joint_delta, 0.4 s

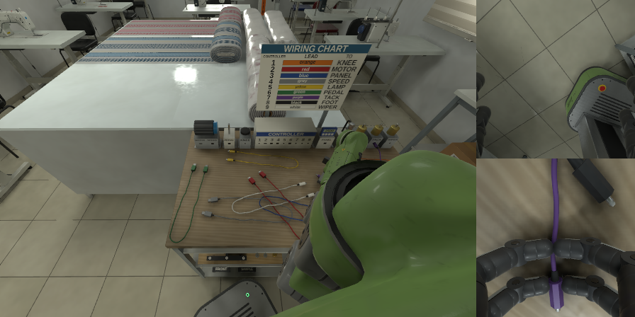R joints 62 -3 69 33 138 121 -33, 297 -611 -2, 0 0 -100, -32 95 0, 0, tips 19 -9 131, 18 6 131, -18 12 129, -18 -13 129. L joints 54 -22 65 70 60 -148 119, 299 499 26, 0 0 -100, 38 -93 0, 126, tips 18 74 147, 18 -74 147, -18 -74 147, -18 74 147. Torso joints 710. Base. Head -30 50. Camera 98 -39 703, 56 -32 -76, -50 -87 0

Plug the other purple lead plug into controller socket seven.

R501501503499499504497501t500517487i500475479m500476484r500524484 B500500500
